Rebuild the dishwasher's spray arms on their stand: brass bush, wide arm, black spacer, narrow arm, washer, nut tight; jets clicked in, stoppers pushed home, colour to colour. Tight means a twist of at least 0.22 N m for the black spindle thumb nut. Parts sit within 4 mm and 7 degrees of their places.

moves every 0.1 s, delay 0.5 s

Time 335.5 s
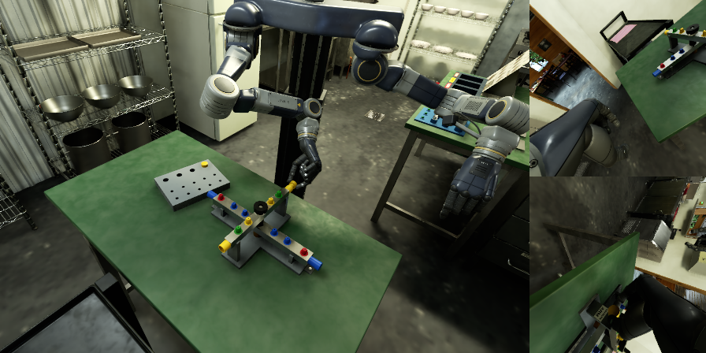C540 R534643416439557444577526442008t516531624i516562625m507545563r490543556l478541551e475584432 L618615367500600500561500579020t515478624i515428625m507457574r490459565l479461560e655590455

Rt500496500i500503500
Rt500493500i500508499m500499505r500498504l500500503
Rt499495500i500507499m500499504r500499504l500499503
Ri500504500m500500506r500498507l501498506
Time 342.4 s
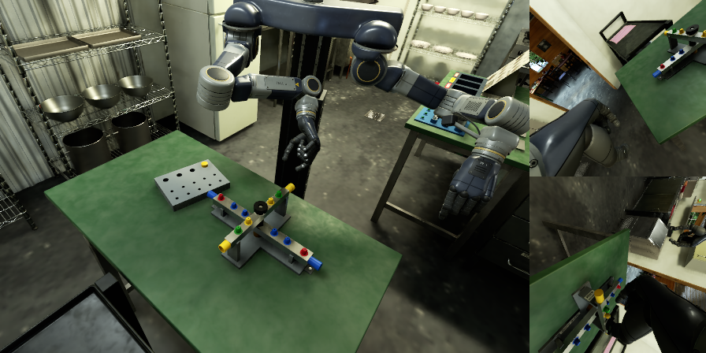C540 R530627420437556446575526439021t515522624i515572625m506544574r490540566l479539560e473577432 L615615365500600500563500577020t515478624i515428625m507457574r490459565l479461560e655590452

B514523429
B515524426
B515524425
B515523427
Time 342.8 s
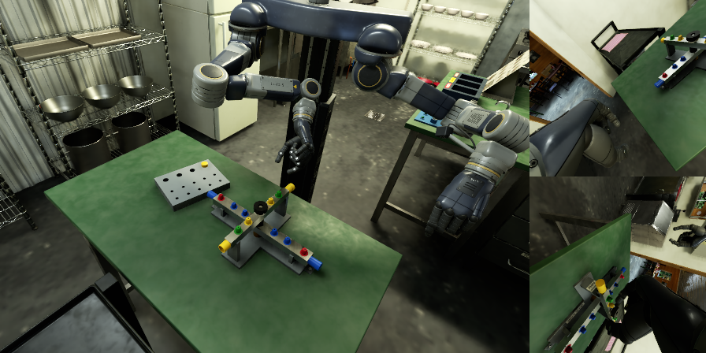C540 R522627416430556457565526429021t515522624i515572625m506544574r490540566l479539560e467577436 L598615348500600500574500567020t515478624i515428625m507457574r490459565l479461560e650590428

B515522430
B513521435
B511519442
B510516451
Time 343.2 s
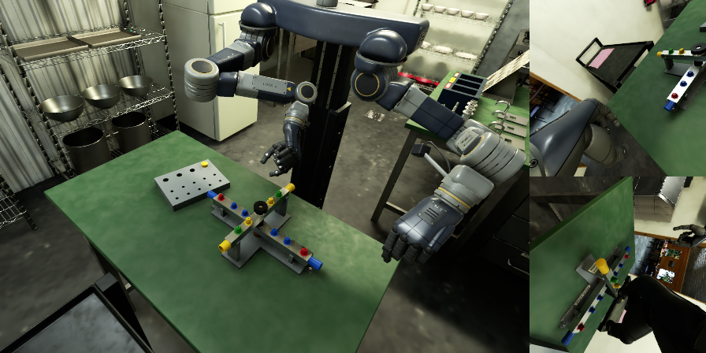C540 R510627413422557474547526416021t515522624i515572625m506544574r490540566l479539560e461577445 L568615330500600500588500548020t515478624i515428625m507457574r490459565l479461560e637590396

B508512461
B505509472
B502505484
hold
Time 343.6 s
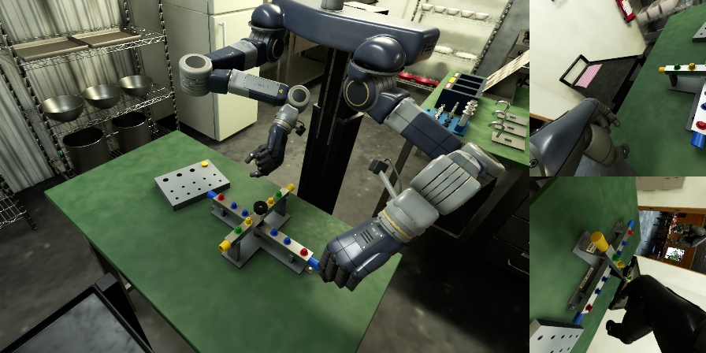C540 R499627413418557488531526409021t515522624i515572625m506544574r490540566l479539560e457577452 L541615320500600500595500531020t515478624i515428625m507457574r490459565l479461560e624590375

hold
hold
hold
hold
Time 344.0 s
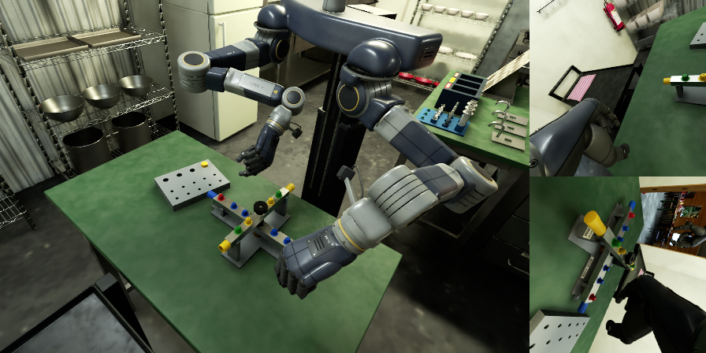C540 R492627413418557498521526406021t515522624i515572625m506544574r490540566l479539560e455577459 L524615316500600500598500520020t515478624i515428625m507457574r490459565l479461560e610590360

R491495505500502497500 L498500504499501500500
R480490511500504493500 L497499510498501500500
R469486517500505488500 L493499519497503499500
R461483521499507485500 L488500527495504499500
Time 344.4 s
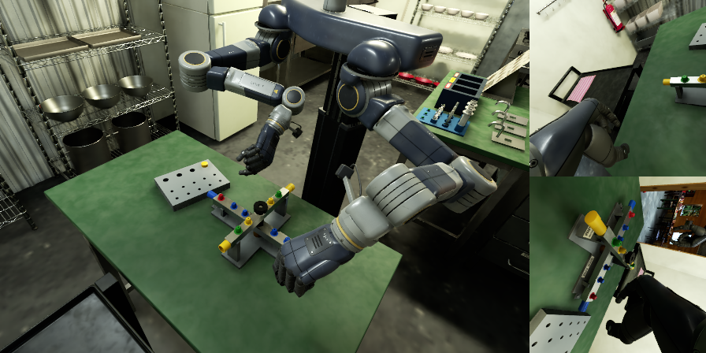C540 R493627414418557497521526406021t515522624i515572625m506544574r490540566l479539560e455577459 L524615317500600500598500521020t515478624i515428625m507457574r490459565l479461560e610590360

R456483522499508485500e471495571 L483501535493506499500e500502501
R456484522499508485500e479497574 L481502541492507499500e501502501
R456485522498508484500e489504575 L480503546491508499500e497501499
R456486522497509484500e498508573 L478503549491508500500e493501495
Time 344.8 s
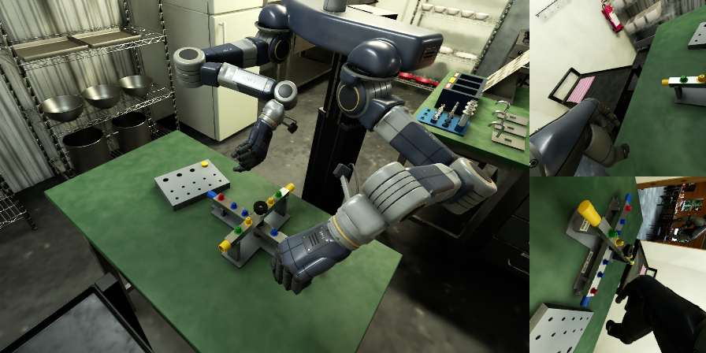C540 R485624418424565502518524405021t515522624i515572625m506544574r490540566l479539560e447576471 L523615320500600498598500518020t515478624i515428625m507457574r490459565l479461560e610591361

R455489522497509484500 L477504550491508500500e488501492
R455492523497508485500 L477504549490509500500e483500488
R455494523496508485500 L478505549490509500500e477499485
R455496523496508485500 L478506550491509500500
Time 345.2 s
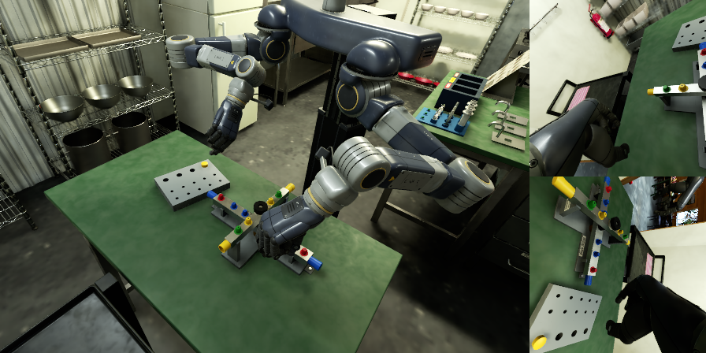C540 R468618426440579508513519403021t515522624i515572625m506544574r490540566l479539560e438575495 L515616335501599487600500510020t515478624i515428625m507457574r490459565l479461560e611592361

R455498523496508485500 L478507549491509501500
R456500522495509485500 L478508549491509502500
R457501522494508486500 L478508549491508502500
R460502521495507487500 L479509548490508502500e436503488
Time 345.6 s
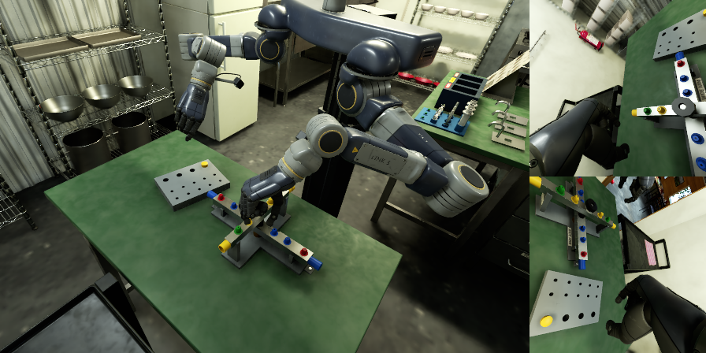C540 R447614437465593510503511401021t515522624i515572625m506544574r490540566l479539560e442581530 L504619358498596470600500495020t515478624i515428625m507457574r490459565l479461560e603592356

R469502517496506490500 L479510548490509502500e431503494
R480501511497504494500 L479510548491509502500e428506503
R491500505498502497500 L479511547491508503500e428508512
L479512547491508504500e432509521
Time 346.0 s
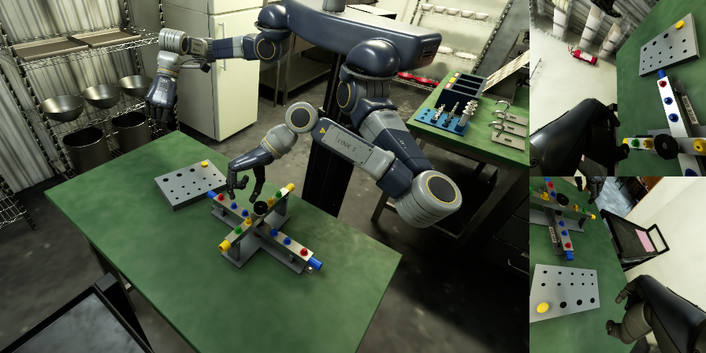C540 R428614447489599504492504400021t515522624i515572625m506544574r490540566l479539560e448589542 L494622380492590458598500481020t515478624i515428625m507457574r490459565l479461560e582594349

L480513548491509504500e438509527
L480514548491509504500e443507532
L480515547491509504500e450507536
L480515547492509504500e457506538
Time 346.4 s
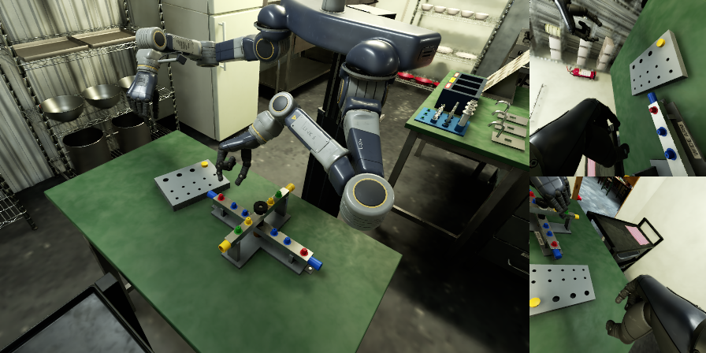C540 R418615452501600500486500401021t515522624i515572625m506544574r490540566l479539560e450591543 L483626400483583447595500469020t515478624i515428625m507457574r490459565l479461560e551596350

L480515546492509504500e462504540
L481515545492509505500e468504539
L482516543493508505500e475505538
R502499500 L484515539494507505500e480503535
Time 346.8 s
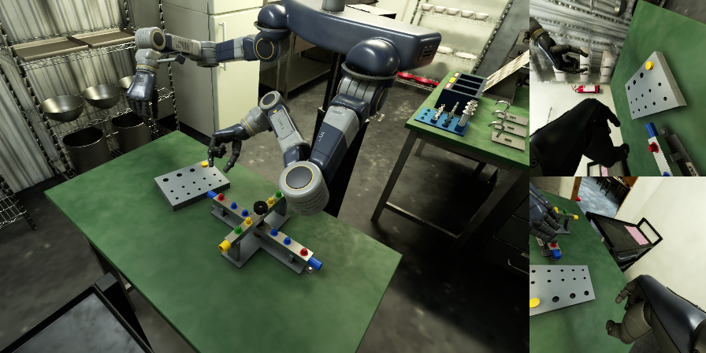C540 R418615452501600500486500401021t515522624i515572625m506544574r490540566l479539560e450591543 L475632419472574439591500458020t515478624i515428625m507457574r490459565l479461560e530599360

L487514533495507504500
L489513526496506503500
L494512515498504502500
L498511506
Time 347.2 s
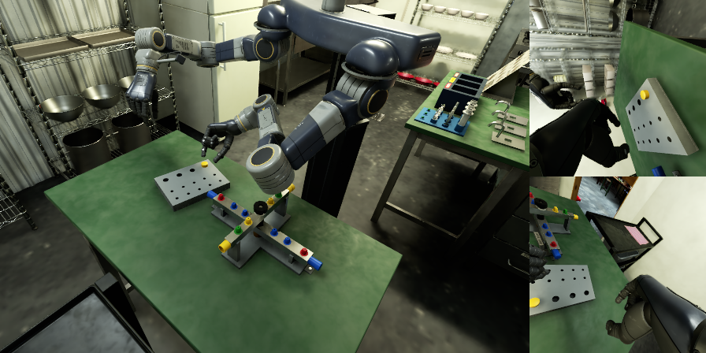C540 R418615452500600500486500401021t515522624i515572625m506544574r490540566l479539560e450591543 L464639441458563434584500446020t515478624i515428625m507457574r490459565l479461560e510602383

L500508502
L501504500500500501500
L501502499
hold
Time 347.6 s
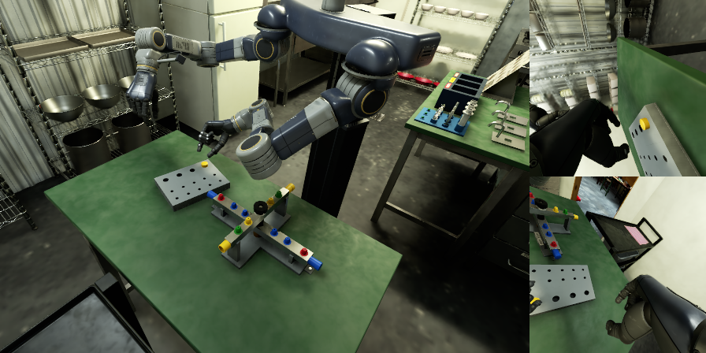C540 R418615452500600500486500401021t515522624i515572625m506544574r490540566l479539560e450591543 L458645453450556434580500439020t515478624i515428625m507457574r490459565l479461560e506604394

hold
L502499500
hold
hold
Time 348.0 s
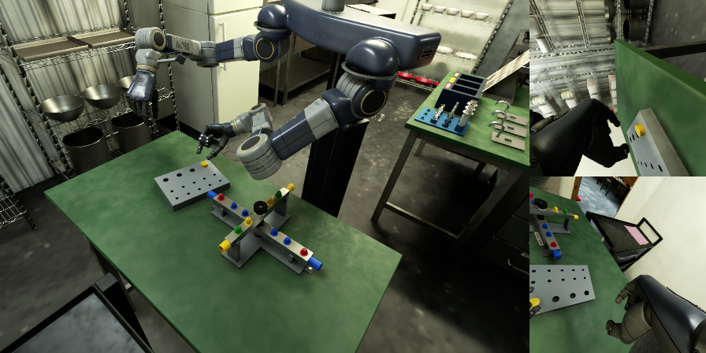C540 R418615452500600500486500401021t515522624i515572625m506544574r490540566l479539560e450591543 L458648453449556434579500439020t515478624i515428625m507457574r490459565l479461560e506605394

hold
hold
R502499499
R502499498 L502499498
R502499498
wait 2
L501508500
L501516499
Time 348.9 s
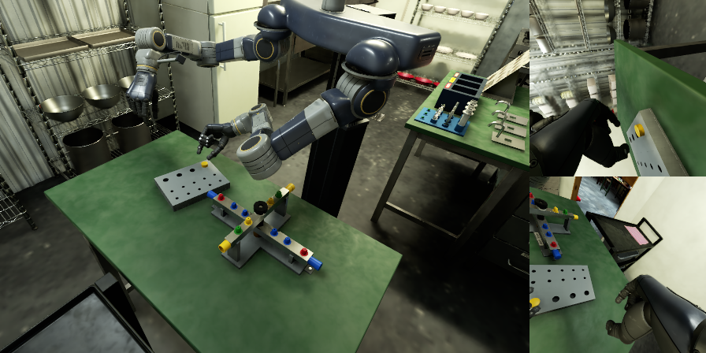C540 R418615452500600500486500401021t515522624i515572625m506544574r490540566l479539560e450591543 L458648453449556434579500439020t515478624i515428625m507457574r490459565l479461560e506605394

L502517499e502504501
L502514499e501502501
L502511500
L501507500
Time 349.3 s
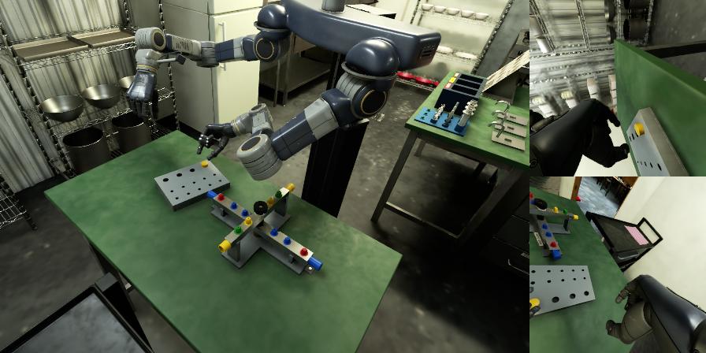C540 R418615452500600500486500401021t515522624i515572625m506544574r490540566l479539560e450591543 L458649453449556434579500439020t515478624i515428625m507457574r490459565l479461560e506605394

L501503500
hold
hold
Lt500497500i500504500
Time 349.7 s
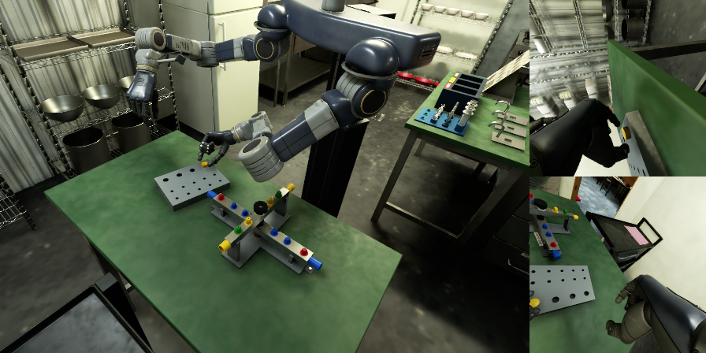C540 R418615452500600500486500401021t515522624i515572625m506544574r490540566l479539560e450591543 L458655453449556434579500439020t515478624i515428625m507457574r490459565l479461560e507607395

Lt500496500i500505500
Lt500496500i500505500
Lt500496500i500505500
Lt500497500i500505500
Lt500497500i500505500
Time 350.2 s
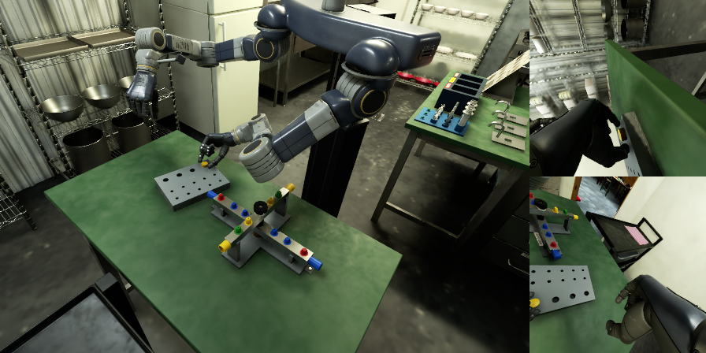C540 R418615452500600500486500401021t515522624i515572625m506544574r490540566l479539560e450591543 L458657453449556434579500439020t515477624i515428625m507457574r490459565l479461560e508608395

Lt500496500i500505500
Lt501494499i501507498
Lt502482494i503518493m500500497r500500498l500500498
Lt503471488i505529486r500500497l500500497
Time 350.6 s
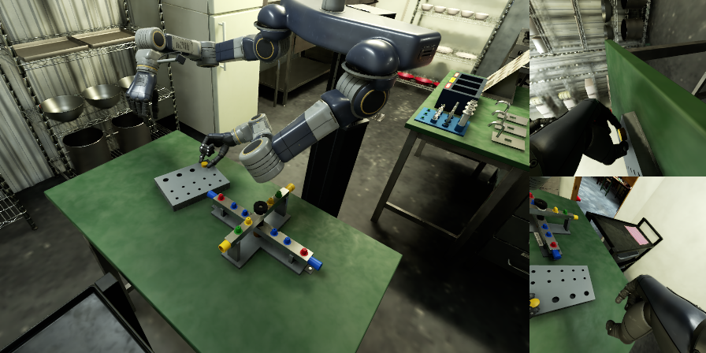C540 R418615452500600500486500401021t515522624i515572625m506544574r490540566l479539560e450591543 L458657453449556434579500439011t515472624i515435626m507457574r490459565l479461560e507608395

Lt503468486i506530485m500500497
Lt503468486i505531485m500500497r500500497l501499497
Lm500500497r500500497
Lm500500497l501499498
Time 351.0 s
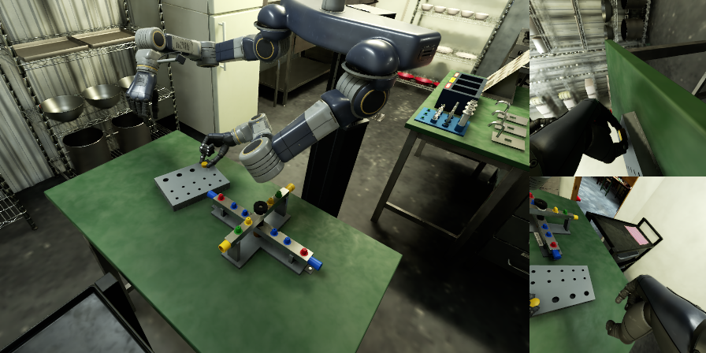C540 R418615452500600500486500401021t515522624i515572625m506544574r490540566l479539560e450591543 L458657453449556434579500439008t515471624i515438625m507456574r490459565l479461559e507608395

Lt504469487m500500497r499500497l500500498
hold
L501498500m500500497r500499497l500500498
L501495500
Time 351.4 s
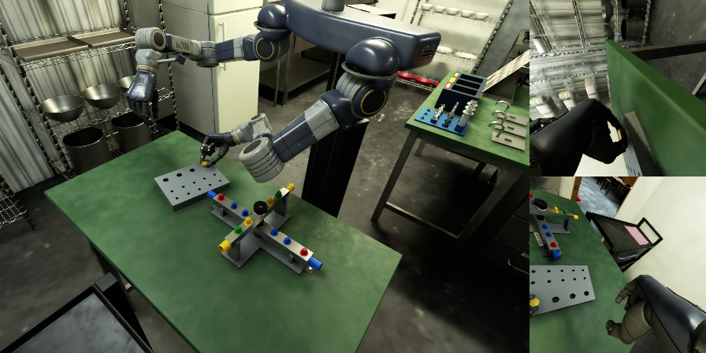C540 R418615452500600500486500401021t515522624i515572625m506544574r490540566l479539560e450591543 L458657453449556434579500439007t515469624i516438625m507456569r491459561l479460555e507608395

L502489499m500500497r500499498l500499498
L502484498
L502479493502500498500
L504475485503499496500t504469486m500499499r499498499l500499500
L505478471506498493500e510487465
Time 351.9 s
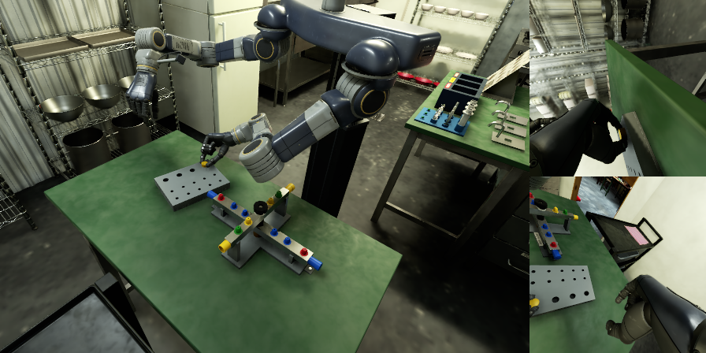C540 R418615452500600500486500401021t515522624i515572625m506544574r490540566l479539560e450591543 L458656453449556434579500439007t515469624i517438625m507456566r490459558l479460553e507608395

L507483459510498490500e521486452
L508486451511497488500e532487446
L508488448512497488500e540486447
L508489447512497488500e545484452
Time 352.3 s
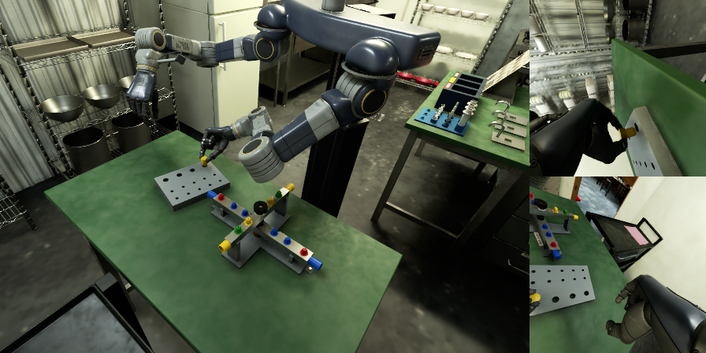C540 R418615452500600500486500401021t515522624i515572625m506544574r490540566l479539560e450591543 L459647450451559436580499439007t515469624i517438625m507456563r490458556l478459551e508604390

L509490447512496487500e548483458
L509491447513496487500e550482464
L508492446513497487500
L508492446513497487500
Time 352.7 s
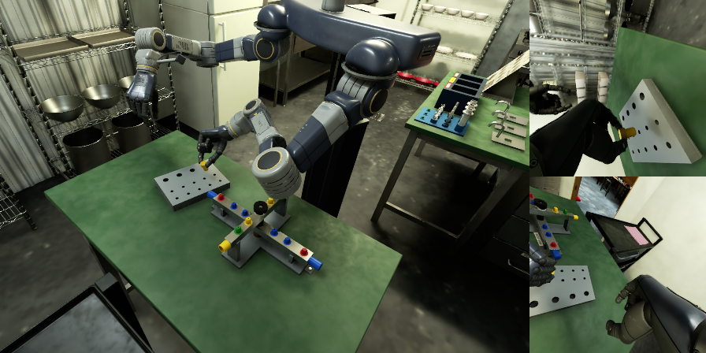C540 R418615451500600500486500401021t515522624i515572625m506544574r490540566l479539560e450591543 L462642430465576445581495442007t515469624i517438625m507455563r489457556l478458551e521598367

L508493446513496487500
L508493446513496487500
L509493447513497487500t505469487
L509494448513497487500
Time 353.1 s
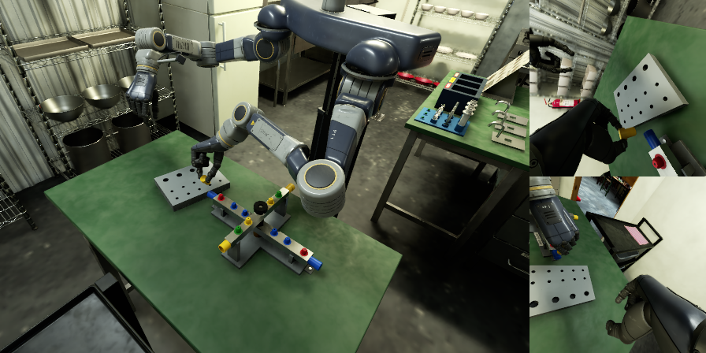C540 R418615452500600500486500401021t515522624i515572625m506544574r490540566l479539560e450591543 L466638406484590460583490444007t515469624i517438625m507455563r489457556l478458551e543590350

L508494448513497487500e506494498
L508495447513497487500
L509497448512497488500
L508503451512498489500
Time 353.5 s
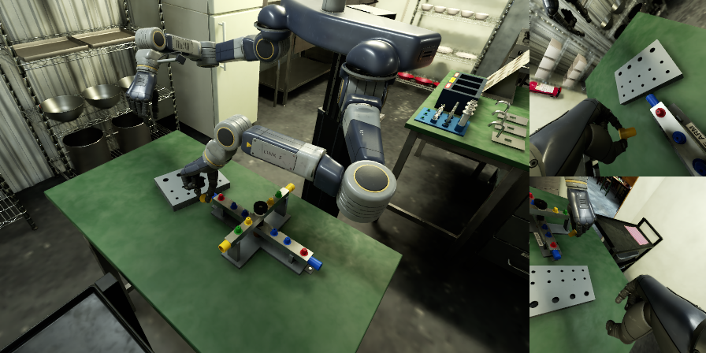C540 R418615451500600500486500401021t515522624i515572625m506544574r490540566l479539560e450591543 L470636383505598478583484447007t515469624i517438625m507455563r489457556l478458551e558586345

L507509455511498489500
L507515466508498491500e477499504
L507518477506498494500e483501504
L507514489503499496500
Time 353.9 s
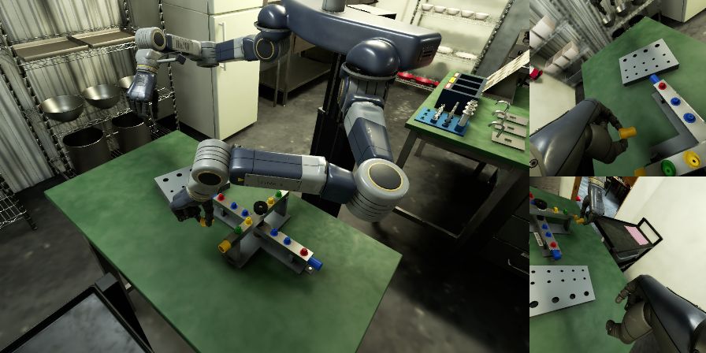C540 R418615451500600500486500401021t515522624i515572625m506544574r490540566l479539560e450591543 L474634359524597499582479447007t516469624i517438625m507455563r489457556l478458551e558584345

L507509499501499498500
L506504504
L505501505
hold
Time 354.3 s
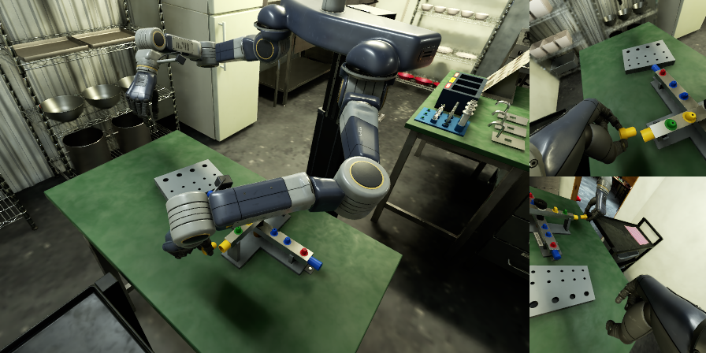C540 R418615451500600500486500401021t515522624i515572625m506544574r490540566l479539560e450591543 L477640344537592514581476446007t516469624i517438625m507455563r489457556l478458551e550584347

Lt506469487i505531485
hold
hold
hold
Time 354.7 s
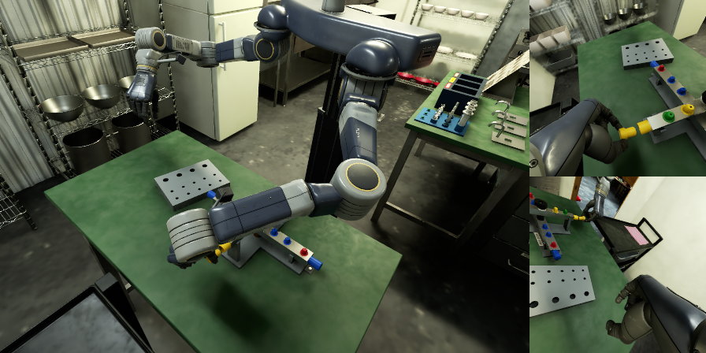C540 R418615451500600500486500401021t515522624i515572625m506544574r490540566l479539560e450591543 L479642345538591515580475446007t516469624i517438625m507455563r489457556l478458551e551586347

Lt501468486
hold
L501499501
hold
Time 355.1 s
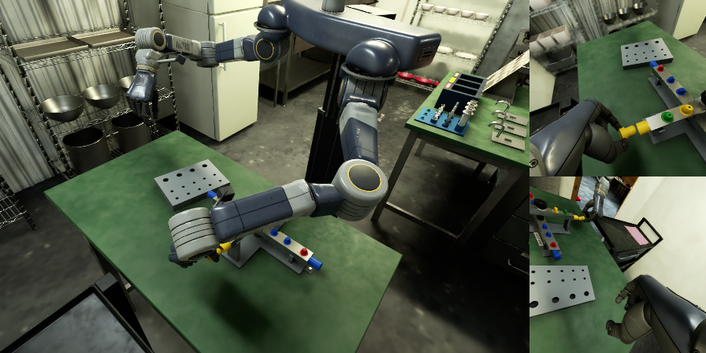C540 R418615451500600500486500401021t515522624i515572625m506544574r490540566l479539560e450591543 L479642345538591515581475446007t519469624i515439625m507455563r489457556l478458551e551586347

hold
L501501502500501500500
L502502502
L503501503t500469486
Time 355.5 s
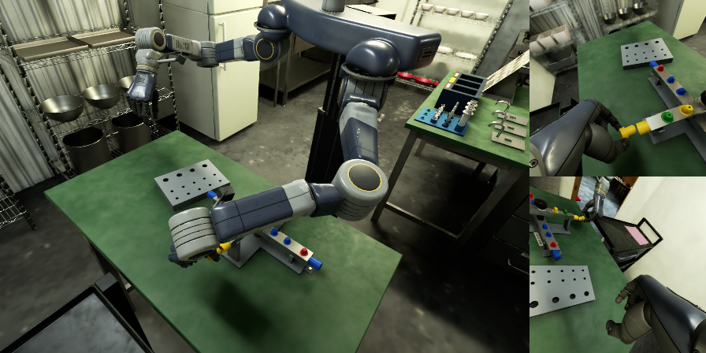C540 R418615451500600500486500401021t515522624i515572625m506544574r490540566l479539560e450591543 L479642345538591515581475446007t519469624i515439625m507455563r489457556l478458551e551586347

L503499504
L503497504
L502496502501500499500
L501498501506500496500
L501503501510500492500
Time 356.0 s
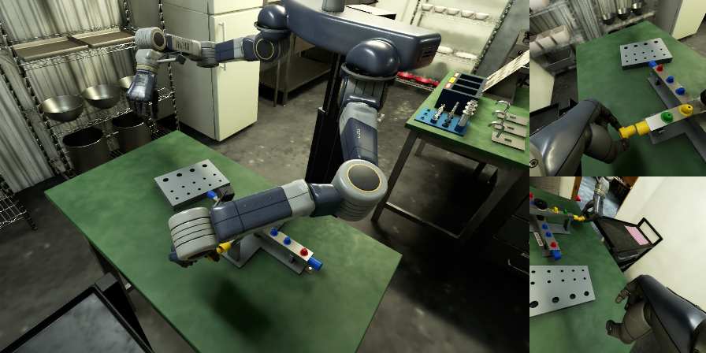C540 R418615451500600500486500401021t515522624i515572625m506544574r490540566l479539560e450591543 L479643345538591514580475446007t518469624i515439625m507455563r489457556l478458551e551586347

L502506502512500491500
L503506503511500491500
L506503505507500495500
L508501507
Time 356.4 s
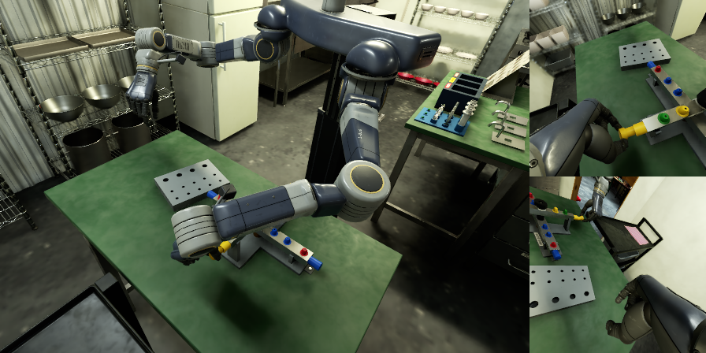C540 R418615451500600500486500401021t515522624i515572625m506544574r490540566l479539560e450591543 L480642346540590516580475445007t516469624i515438625m507455563r489457556l478458551e550586347

L508499506
L507500505500501499500
Lt509470487
hold
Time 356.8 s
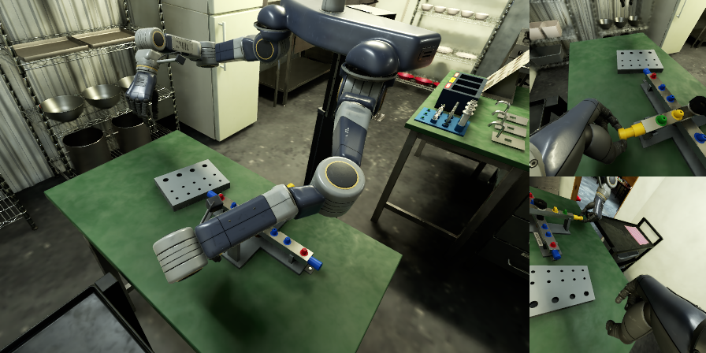C540 R418615451500600500486500401021t515522624i515572625m506544574r490540566l479539560e450591543 L480644347551581530577474441007t513469624i515438625m507455563r489457556l478458551e540588350

L506501502t508477492i505525490e497497502
L503501500t502492498i501509498
L500501498t499501500i500499500
L500501498t498502500i500498500
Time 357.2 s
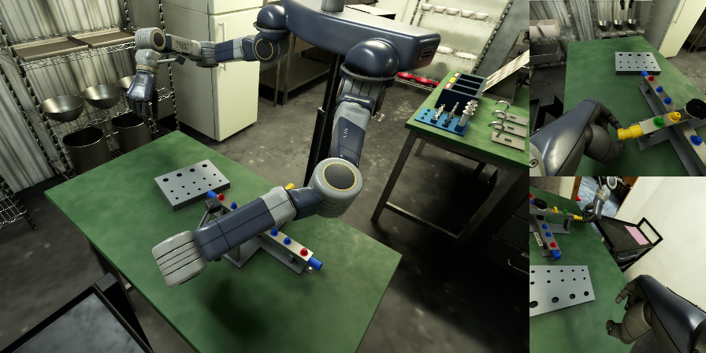C540 R418615451500600500486500401021t515522624i515572625m506544574r490540566l479539560e450591543 L481643348550581531577475441006t511468623i515438625m507455563r489457556l478458551e541588350

L500501499t498503499i500497499
Lt499504500i500497500
Lt502507501i500493500m500501505r500502504l501502503
Lt503505501i500495500m500501506r500501503l500501503
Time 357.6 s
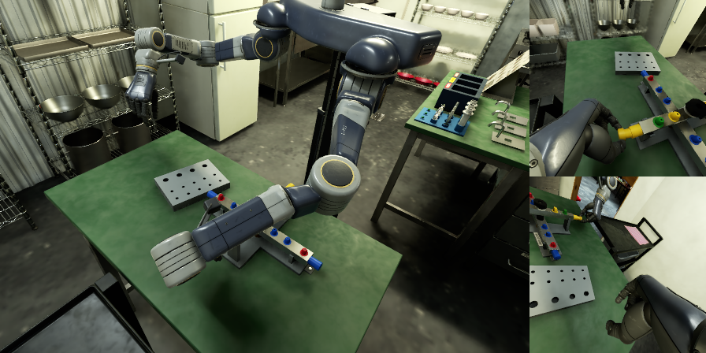C540 R418615451500600500486500401021t515522624i515572625m506544574r490540566l479539560e450591543 L481643348551580531576474441008t512469623i515437626m507455563r489457556l478458551e540587351

Lt503503501m499500507r500502506l501502505
Lt502501500m499500506r500500504l500501503
Lt502501500m500500505r500500504l500500503
Lr500500502l500500502
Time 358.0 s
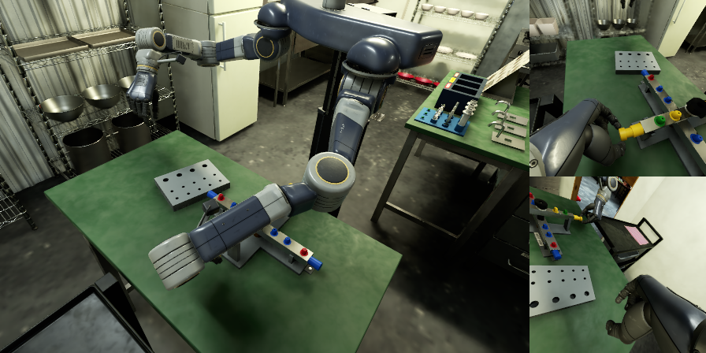C540 R418615451500600500486500401021t515522624i515572625m506544574r490540566l479539560e450591543 L481644347551580531576474440014t510473623i515433625m507455563r489457556l478458551e538586352

Lm500500502r500500502
L501499500r500500502l501500501
L498499496l501500501
L496498492r500501501
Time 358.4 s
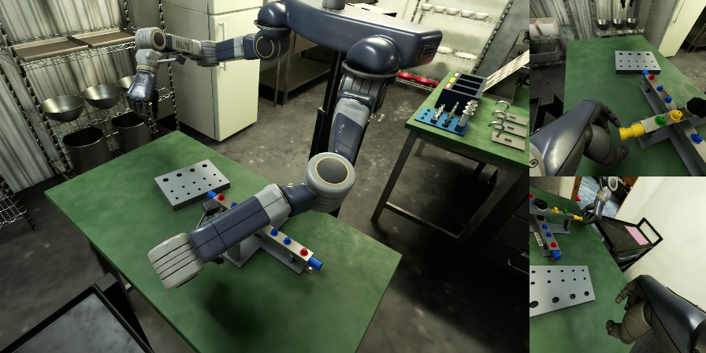C540 R418615451500600500486500401021t515522624i515572625m506544574r490540566l479539560e450591543 L481644347551580531576474440020t514477624i515428625m506456571r490459562l478461556e538586351

L501496491l500500501
L508494492r500501501
L512493493
L512493494
